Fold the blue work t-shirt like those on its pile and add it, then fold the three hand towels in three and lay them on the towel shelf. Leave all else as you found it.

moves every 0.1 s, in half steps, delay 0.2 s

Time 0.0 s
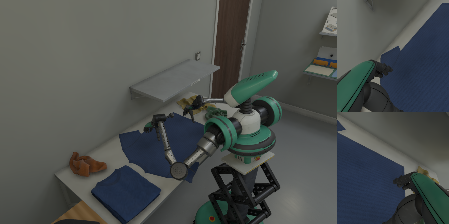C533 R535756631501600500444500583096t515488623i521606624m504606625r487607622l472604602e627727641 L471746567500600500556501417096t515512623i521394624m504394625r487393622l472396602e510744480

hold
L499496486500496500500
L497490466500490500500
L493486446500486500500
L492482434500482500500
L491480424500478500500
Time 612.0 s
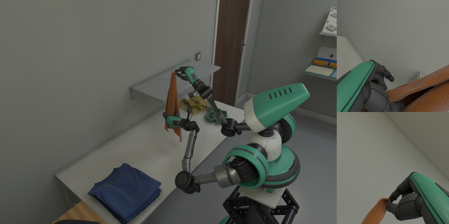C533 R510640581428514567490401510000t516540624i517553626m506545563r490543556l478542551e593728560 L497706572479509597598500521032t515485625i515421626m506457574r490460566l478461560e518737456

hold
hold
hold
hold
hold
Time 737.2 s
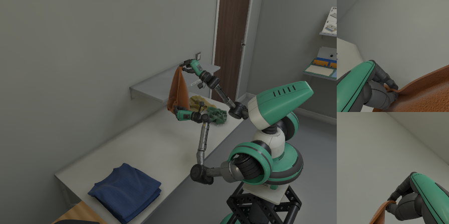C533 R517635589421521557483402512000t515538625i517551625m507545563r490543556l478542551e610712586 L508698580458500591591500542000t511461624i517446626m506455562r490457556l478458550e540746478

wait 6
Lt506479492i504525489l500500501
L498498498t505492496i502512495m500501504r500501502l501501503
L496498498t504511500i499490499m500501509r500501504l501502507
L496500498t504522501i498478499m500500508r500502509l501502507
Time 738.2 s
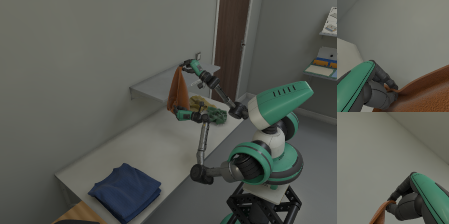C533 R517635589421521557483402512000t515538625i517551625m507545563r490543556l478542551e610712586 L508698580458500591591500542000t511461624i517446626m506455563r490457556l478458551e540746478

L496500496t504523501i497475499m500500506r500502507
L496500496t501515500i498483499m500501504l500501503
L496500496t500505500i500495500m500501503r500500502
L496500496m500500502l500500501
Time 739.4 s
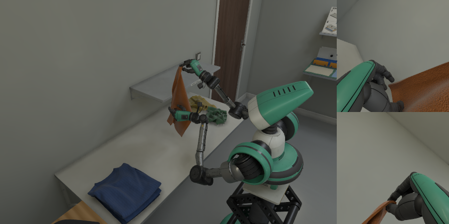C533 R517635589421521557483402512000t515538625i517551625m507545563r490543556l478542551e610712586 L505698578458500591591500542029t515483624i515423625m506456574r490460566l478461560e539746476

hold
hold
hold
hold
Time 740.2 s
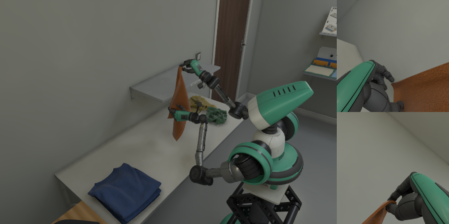C533 R517635589421521557483402512000t515538625i517551625m507545563r490543556l478542551e610712586 L504698578458500591591500542029t515483624i515423625m506456574r490460566l478461560e539746476

hold
hold
hold
hold
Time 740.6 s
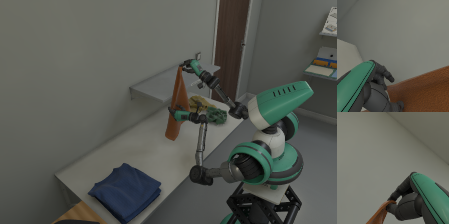C533 R517635589421521557483402512000t515538625i517551625m507545563r490543556l478542551e610712586 L504698578458500591591500542029t515483624i515423625m506456574r490460566l478461560e539746476

hold
hold
hold
hold
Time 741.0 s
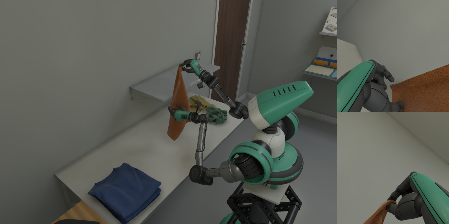C533 R517635589421521557483402512000t515538625i517551625m507545563r490543556l478542551e610712586 L504698578458500591591500542029t515483624i515423625m506456574r490460566l478461560e539746476

hold
hold
hold
hold
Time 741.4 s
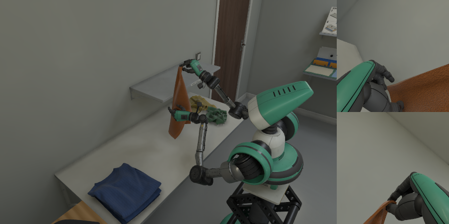C533 R517635589421521557483402512000t515538625i517551625m507545563r490543556l478542551e610712586 L504698578458500591591500542029t515483624i515423625m506456574r490460566l478461560e539746476

hold
hold
hold
hold
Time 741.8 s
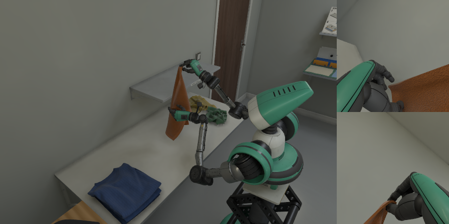C533 R517635589421521557483402512000t515538625i517551625m507545563r490543556l478542551e610712586 L504698578458500591591500542029t515483624i515423625m506456574r490460566l478461560e539746476

hold
hold
hold
hold
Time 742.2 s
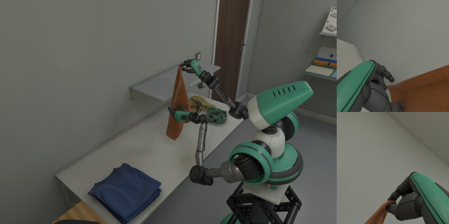C533 R517635589421521557483402512000t515538625i517551625m507545563r490543556l478542551e610712586 L504698578458500591591500542029t515483624i515423625m506456574r490460566l478461560e539746476

hold
hold
hold
hold
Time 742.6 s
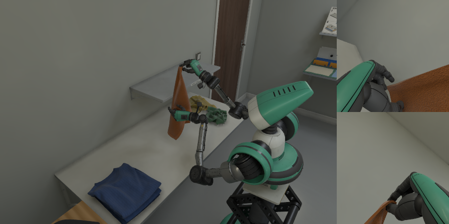C533 R517635589421521557483402512000t515538625i517551625m507545563r490543556l478542551e610712586 L504698578458500591591500542029t515483624i515423625m506456574r490460566l478461560e539746476

hold
hold
hold
hold
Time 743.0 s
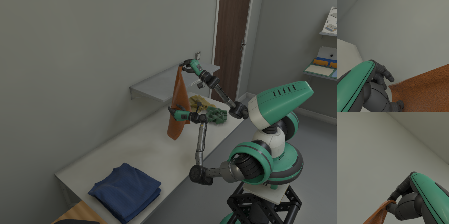C533 R517635589421521557483402512000t515538625i517551625m507545563r490543556l478542551e610712586 L504698578458500591591500542029t515483624i515423625m506456574r490460566l478461560e539746476

hold
hold
hold
hold
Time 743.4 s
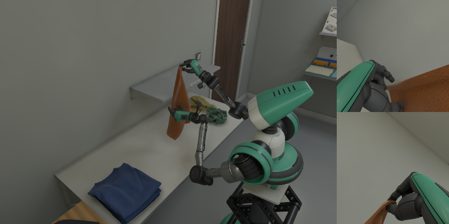C533 R517635589421521557483402512000t515538625i517551625m507545563r490543556l478542551e610712586 L504698578458500591591500542029t515483624i515423625m506456574r490460566l478461560e539746476

hold
hold
hold
hold
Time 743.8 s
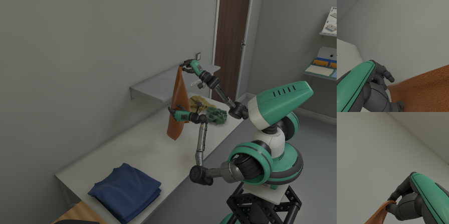C533 R517635589421521557483402512000t515538625i517551625m507545563r490543556l478542551e610712586 L504698578458500591591500542029t515483624i515423625m506456574r490460566l478461560e539746476

hold
hold
hold
hold
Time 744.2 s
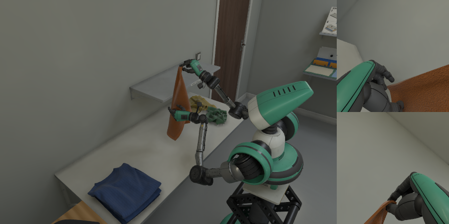C533 R517635589421521557483402512000t515538625i517551625m507545563r490543556l478542551e610712586 L504698578458500591591500542029t515483624i515423625m506456574r490460566l478461560e539746476

hold
hold
hold
hold
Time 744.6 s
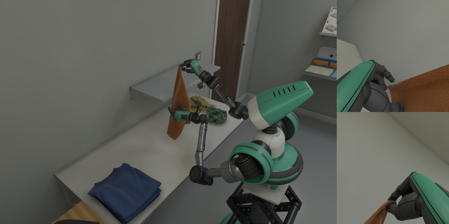C533 R517635589421521557483402512000t515538625i517551625m507545563r490543556l478542551e610712586 L504698578458500591591500542029t515483624i515423625m506456574r490460566l478461560e539746476

hold
hold
hold
hold
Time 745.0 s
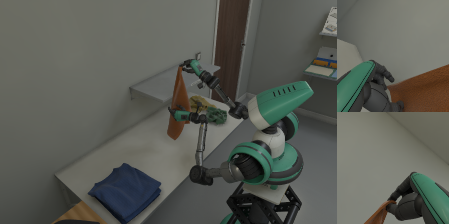C533 R517635589421521557483402512000t515538625i517551625m507545563r490543556l478542551e610712586 L504698578458500591591500542029t515483624i515423625m506456574r490460566l478461560e539746476

hold
hold
hold
hold
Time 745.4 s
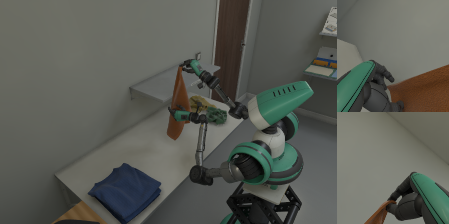C533 R517635589421521557483402512000t515538625i517551625m507545563r490543556l478542551e610712586 L504698578458500591591500542029t515483624i515423625m506456574r490460566l478461560e539746476

hold
L498500498500506500500t500499500i500502500
L496500498500510500500t500495500i500505500
L494498497500516500500i500505500
L496498496500520500500t500496500i500504500
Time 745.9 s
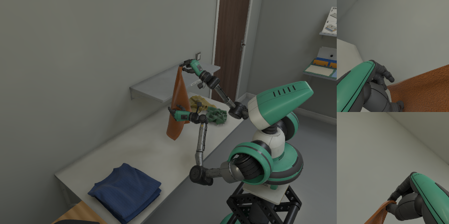C533 R517635589421521557483402512000t515538625i517551625m507545563r490543556l478542551e610712586 L504698578459500591591500541029t515483624i515423625m506456574r490460566l478461560e539746475

L493498495500524500500t500495499i500506499m500500499
L492498497500526500500t500499500i500501500m499500500e476496460
L490498497500526500500t500495499i500506499m500500499e474492458
L490498497500528500500t500501500i500498500m500500501
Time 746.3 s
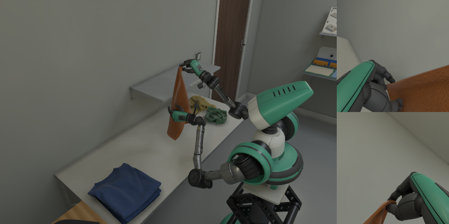C533 R517635589421521557483402512000t515538625i517551625m507545563r490543556l478542551e610712586 L503698578472500596596500528020t515478624i515429625m506456574r490460566l478461560e536747470

L492498497500528500500
L492498495500528500500m500500501
L492498497500528500500t500501501
L490498497500528500500
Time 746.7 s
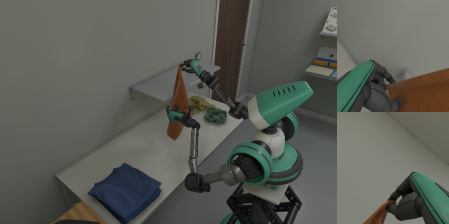C533 R517635589421521557483402512000t515538625i517551625m507545563r490543556l478542551e610712586 L502698577493500600600500507019t515477624i515429625m506457575r490460566l478461560e530745459

L490498497500524500500
L492498497500522500500
L496500498498518500500
L496500498500514500500
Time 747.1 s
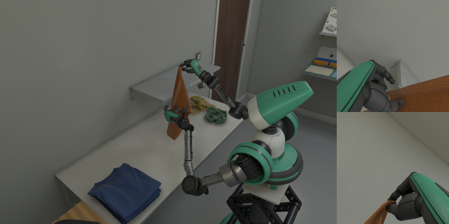C533 R517635589421521557483402512000t515538625i517551625m507545563r490543556l478542551e610712586 L501698577510499599599500490020t515478625i515428625m506457575r490460566l478461560e527742454

L498498500500508500500
hold
hold
hold
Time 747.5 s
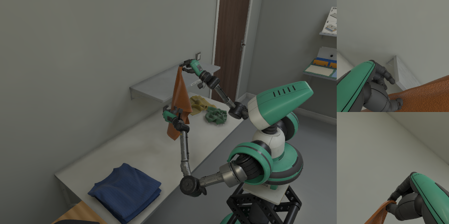C533 R517635589421521557483402512000t515538625i517551625m507545563r490543556l478542551e610712586 L500698577520500598598500480020t515478625i515428625m506457575r490460566l478461560e524738450

hold
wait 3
L502498498t500497500
L504498498t500494500i500503501
L504500498t500494500
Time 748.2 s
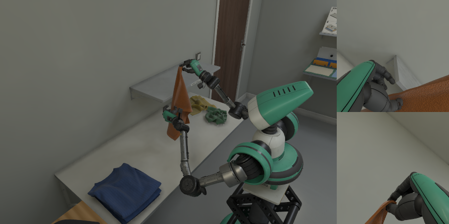C533 R517635589421521557483402512000t515538625i517551625m507545563r490543556l478542551e610712586 L500698577520500598598500480020t515478625i515428625m506457575r490460566l478461560e524738450

L506500499t500494500i500504500
L506500499t500495500i500507500
L506498499t500495500
L506498499t500495500i500506500
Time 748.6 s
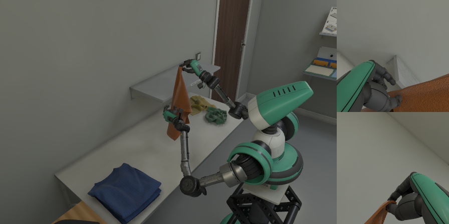C533 R517635589421521557483402512000t515538625i517551625m507545563r490543556l478542551e610712586 L501698577520500598598500480010t515470625i516433626m506457575r490460566l478461560e524738450

L506498497t499495500i500507500
L506500497t499495500i500507500
Lt500495500i501507500e498494496
L504500500t500494499i501507499
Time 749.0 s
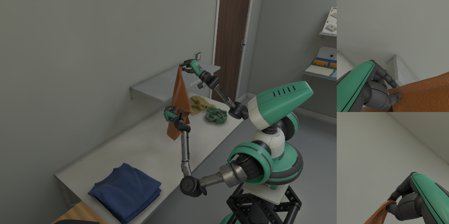C533 R517635589421521557483402512000t515538625i517551625m507545563r490543556l478542551e610712586 L502698576520500598598500480001t515465625i515440626m506457575r490460566l478461560e524739450

L504498500t500494500i501507499
L506500499t500493500i501507499
Lt500492499i501507498
L504498498t500492497i501509497
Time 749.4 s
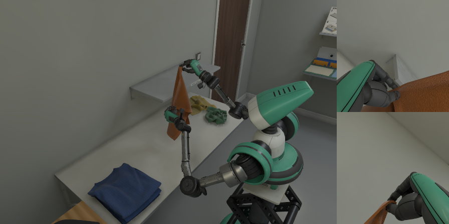C533 R517635589421521557483402512000t515538625i517551625m507545563r490543556l478542551e610712586 L503698576520500598598500480000t515462626i516445627m506457575r490460566l478461560e524738450

L502498498t501481493i503519493m500500497r500500498l501500498
Lt503471488i505527488r500500497
Lt503468486i506528486m500500497l501500497
Lm500500497r500500497
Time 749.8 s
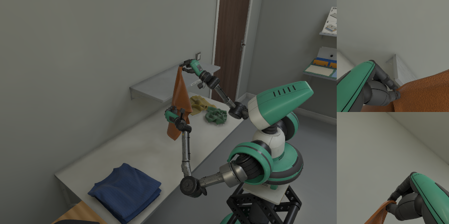C533 R517635589421521557483402512000t515538625i517551625m507545563r490543556l478542551e610712586 L503698576520500598598500480000t515462626i516447626m506457573r490460565l479461559e524738449

Lm500500497r500500497l501500497
Lm500500497r500500497
Lm500500497r500500497l500500498
Lm500500497r500500497l500500498
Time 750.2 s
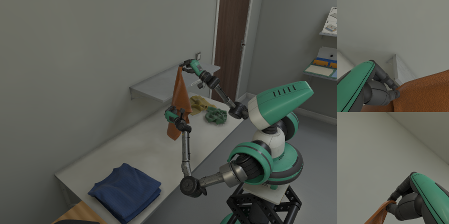C533 R517635589421521557483402512000t515538625i517551625m507545563r490543556l478542551e610712586 L503698576520500598598500480000t515460625i516446626m506456569r490460561l479461555e524738449

Lm500500497l500500498
Lm500500497r500499498l500499498
L499496494500496500500
L495492488500492500500m500499498
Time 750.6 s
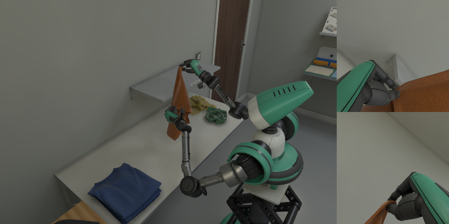C533 R517635589421521557483402512000t515538625i517551625m507545563r490543556l478542551e610712586 L503698576520500598598500480000t515460625i516446626m506456566r491460558l479461553e524738449

L492488481500488500500r499499499l500499499
L492486477500484500500m500499499
L490484473500480500500r499499499l500499499
L490484473500478500500r500498499
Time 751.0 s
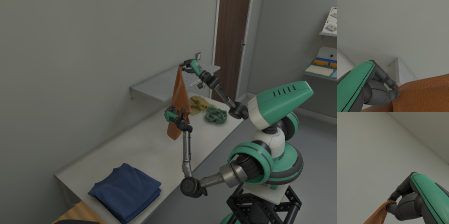C533 R517635589421521557483402512000t515538625i517551625m507545563r490543556l478542551e610712586 L502696573514500599599500486000t515460625i516446626m506455563r490459557l479459552e525739449

L490484473500480500500
L490486475500482500500
L490488479500484500500e498500502
L492488483500486500500e498498502
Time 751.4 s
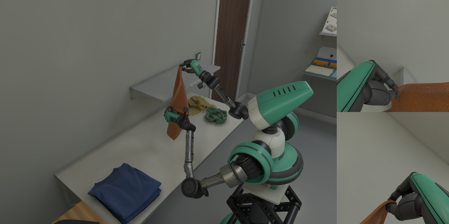C533 R517635589421521557483402512000t515538625i517551625m507545563r490543556l478542551e610712586 L499693567498500600600500502000t515460625i516447626m506455563r490457556l478459551e526741450

L495492488e498500502
L499496494500496500500e500500502
hold
hold
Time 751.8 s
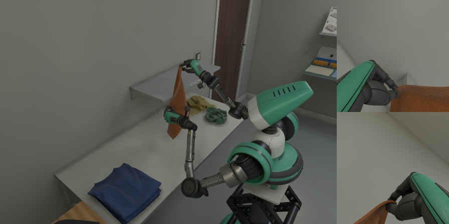C533 R517635589421521557483402512000t515538625i517551625m507545563r490543556l478542551e610713586 L497691564491500600600500509000t515460625i516447626m506455563r490457556l478459551e526741450

hold
hold
L500500502
hold
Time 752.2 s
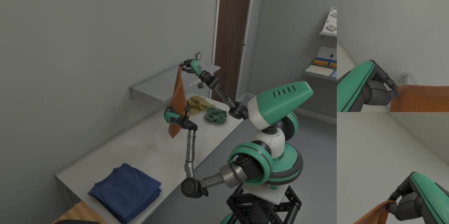C533 R517635589421521557483402512000t515538625i517551625m507545563r490543556l478542551e610712586 L497691564491500600600500509000t515460625i516447626m506455563r490457556l478459551e526741450

hold
hold
hold
hold
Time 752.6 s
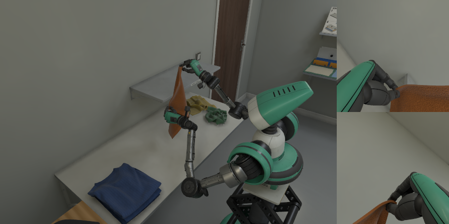C533 R517635589421521557483402512000t515538625i517551625m507545563r490543556l478542551e610712586 L497691565491500600600500509000t515460625i516447626m506455563r490457556l478459551e526741450

hold
hold
hold
hold
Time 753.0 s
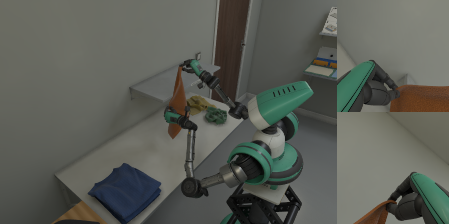C533 R517635589421521557483402512000t515538625i517551625m507545563r490543556l478542551e610712586 L497691565491500600600500509000t515460625i516447626m506455563r490457556l478459551e526741450

hold
hold
hold
hold
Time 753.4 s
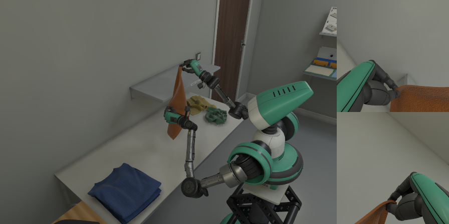C533 R517635589421521557483402512000t515538625i517551625m507545563r490543556l478542551e610712586 L497691565491500600600500509000t515460625i516447626m506455563r490457556l478459551e526741450

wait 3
R504500500 L502498496498500504500
R508502501498500498500 L503496492495502507500
R512504501498498496500 L503496490491502509500
R514504501497498494500 L503494490491502509500
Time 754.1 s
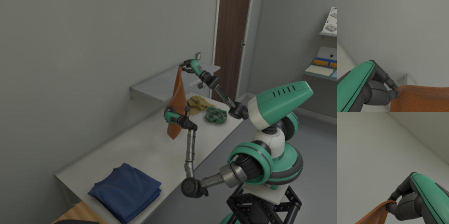C533 R517635589421521557483402512000t515538625i517551625m507545563r490543556l478542551e610712586 L497691564491501600600501509000t515460625i516447626m506455563r490457556l478459551e526741450

R516506501497498494500 L503494488489502511500
R518506500497498494500 L505494486489504511500
R518506502495498494500 L505494486487504513500
R520506502495498492500 L505492484487502515500
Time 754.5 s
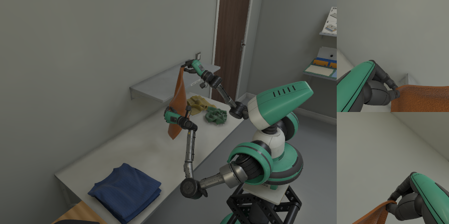C533 R520636590421525556479403514000t515538625i517551625m507545563r490543556l478542551e612713587 L498691562492507599599508507000t515460625i516447626m506455563r490457556l478459551e524739447

R520508502495498492500 L505490484485502515500
R522510502495498492500 L504490482483504516500e486470473
R522510502495498492500 L504488482483504516500e485466471
R524512502495498492500 L504488480483504518500
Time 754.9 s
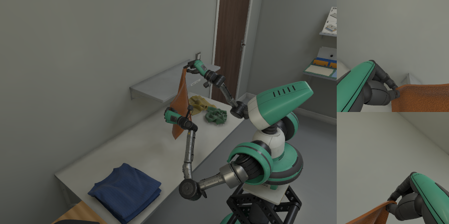C533 R524638590421530554474405516000t515538625i517551625m507545563r490543556l478542551e614713589 L499690559493516599598519504000t515460625i516447626m506455563r490457556l478459551e522735442

R524512502495498492500 L506486479483504518500
R526516502495498490500 L506486481481504518500
R526516502493498491500 L506484481481504518500
R526516504493496491500e521500512 L506484479482504520500
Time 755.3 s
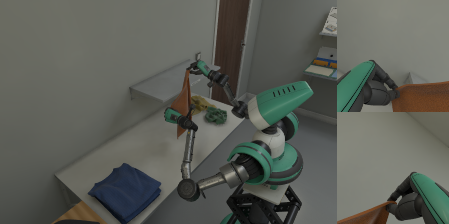C533 R528641590422536551469407519000t515538625i517551625m507545563r490543556l478542551e617714591 L500688555493527596595531498000t515460625i516447626m506455563r490457556l478459551e520729436

R524518502493496491500e521500512 L506482479482506520500
R526518502495496490500 L508480479480506520500
R526520500495498490500 L508482481480504520500
R526520500495498490500 L508480481480504520500
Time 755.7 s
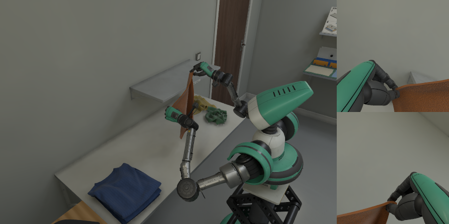C533 R534646591424544547462410522000t515538625i517551625m507545563r490543556l478542551e622715594 L501685550491540591589544489000t515460625i516447626m506455563r490457556l478459551e518721430

R524522500493496489500 L508480481480504520500
R524520500493496489500 L510480481480504520500
R524520498493498491500 L511480483482504520500
R524520498495498490500 L511478485482506520500
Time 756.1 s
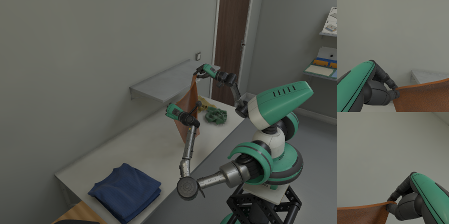C533 R539650591426551544456414524000t515538625i517551625m507545563r490543556l478542551e625716595 L502682546488550586583553481000t514460625i516447626m506455563r490457556l478459551e517716428

R522522498495498490500 L511480485480504520500
R520522498493496491500 L511480485480504518500e497470494
R520522496493496491500 L513480487481504518500e497472494
R520520494495498490500 L513480489483504518500
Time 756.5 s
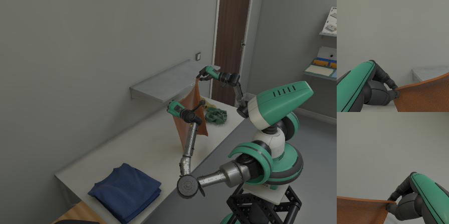C533 R544655590429558541449419527000t515538625i517551625m507545563r490543556l478542551e629718596 L505677542481561577573562469000t514460625i516447626m506455563r490457556l478459551e516709426

R518520494495498490500 L513484489483504518500
R518516494495498490500 L513482489483504518500
R516518497495498490500 L511484489483504518500
R516516495495498492500 L513484491483504516500
